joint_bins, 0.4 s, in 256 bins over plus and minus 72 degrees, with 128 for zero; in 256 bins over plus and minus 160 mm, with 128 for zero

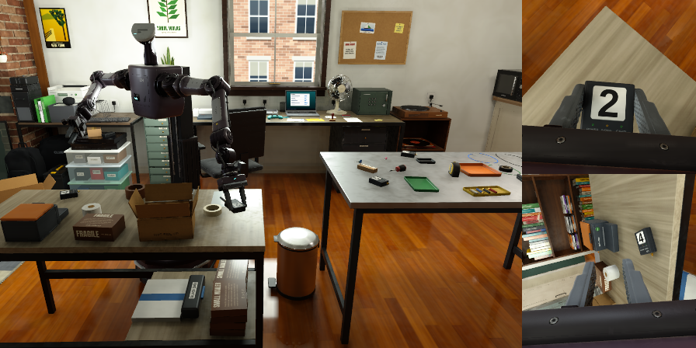R joints 52 87 -86 131 0 -8 158, 467 -162 234, 67 59 -44, -33 -30 -90, 30. L joints 48 98 -97 64 -24 1 -31, 247 843 96, 18 49 -85, 97 -21 8, 54. Torso joints 748. Base. Camera 1158 1778 710, -70 -63 -34, -67 74 1

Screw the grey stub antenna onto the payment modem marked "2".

128 128 128 128 128 128 128 70 118 106 120 105 138 126 137 103 128 128 128 128
